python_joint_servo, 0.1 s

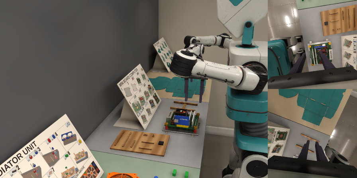R joints 96 71 -87 122 -84 96 128, 370 -310 168, 0 0 -100, -97 -23 0, 26. L joints 108 29 -91 127 108 -87 8, 298 73 197, 0 0 -100, 100 1 0, 60. Torso joints 403. Base. Camera 190 1304 722, 31 -88 -36, -95 -32 -3
right.servo_j([1.681, 1.248, -1.520, 2.128, -1.458, 1.683, 2.228])
right.gripper.move(0.026)
left.servo_j([1.892, 0.507, -1.583, 2.217, 1.877, -1.514, 0.135])
left.gripper.move(0.060)
torso.move(0.403)
base.move(0.000, 0.000, 0.000)

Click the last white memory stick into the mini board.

finish()
